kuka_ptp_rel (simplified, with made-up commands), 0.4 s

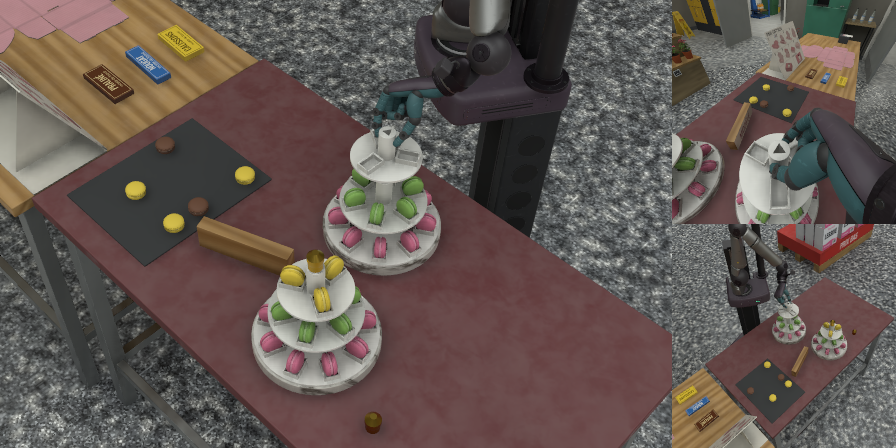R joints -70 8 7 131 120 -61 -2, 294 266 263, 41 35 -84, 65 -76 1, 15, tips 16 26 124, 16 66 125, 7 45 63, -10 43 56, -22 42 51. Torso joints 752. Base. Camera 665 1454 1439, -15 -64 -75, -98 22 1

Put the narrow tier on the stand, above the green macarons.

PTP_REL {A1 0.01, A2 0.44, A3 0.01, A4 0.29, A5 -0.41, A6 0.32, A7 0.75}
GRIP(0.0)
